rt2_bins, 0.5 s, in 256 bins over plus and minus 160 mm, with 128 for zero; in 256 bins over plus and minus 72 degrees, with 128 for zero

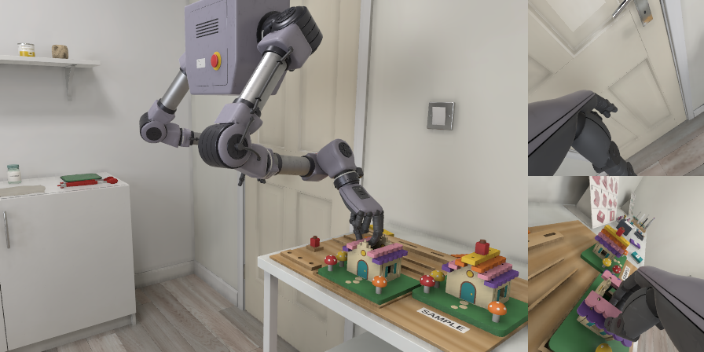R 134 -391 900, -2 2 -100, -1 -100 -2, 17, tips 15 30 124, 22 62 125, 5 62 125, -12 43 56, -28 40 51. L 329 387 892, 0 1 -100, -100 0 0, 96, tips 15 12 123, 26 -105 124, 5 -106 125, -16 -106 122, -40 -102 103. Base. Camera -634 -1008 1237, 58 79 -18, 81 -59 1

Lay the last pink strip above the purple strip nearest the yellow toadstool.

0 128 128 128 128 128 128 205 127 120 130 128 133 129 128 131 129 128 128 128 128 128 128 128 128 128 128 128 128 0 128 128 128 128 128 128 128 128 128 128 128 128 128 128 128 128 128 128
